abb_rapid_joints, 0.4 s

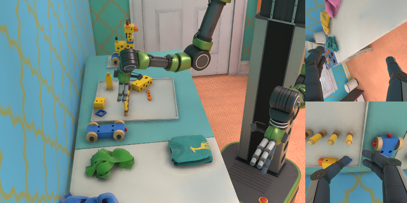R joints 26 14 95 -42 -106 -81, 490 -504 126, 17 -12 -98, 69 73 3, 26, tips 0 -22 146, 12 21 147, -12 21 147. L joints 0 6 112 0 -109 0, 600 221 178, 75 0 -66, -66 0 -75, 126, tips 0 75 145, 12 -74 147, -12 -74 147. Torso joints 622. Base. Camera 1478 479 1029, -65 -52 -56, -61 79 -4
T_ROB_R: MoveAbsJ [26.0,14.2,95.1,-41.9,-106.4,-81.4], vmax, fine, tool0;
T_ROB_R: g_MoveTo 25.7;
T_ROB_R: Set_thumb [0.0,-22.0,145.6];
T_ROB_R: Set_index [11.5,20.6,146.6];
T_ROB_R: Set_middle [-11.5,20.8,146.6];
T_ROB_L: MoveAbsJ [0.1,5.9,111.6,0.0,-109.0,-0.2], vmax, fine, tool0;
T_ROB_L: g_MoveTo 126.1;
T_ROB_L: Set_thumb [0.0,75.2,145.4];
T_ROB_L: Set_index [11.5,-74.1,146.5];
T_ROB_L: Set_middle [-11.5,-74.1,146.5];
Set_torso [622.0];
Set_base [0.0,0.0,0.0];

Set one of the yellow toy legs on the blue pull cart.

T_ROB_R: MoveAbsJ [27.2,14.7,95.0,-41.5,-102.0,-102.1], vmax, fine, tool0;
T_ROB_R: g_MoveTo 25.9;
T_ROB_R: Set_thumb [0.0,-21.5,145.1];
T_ROB_R: Set_index [11.5,21.2,146.5];
T_ROB_R: Set_middle [-11.5,21.2,146.7];
Set_base [-0.2,-0.1,0.0];
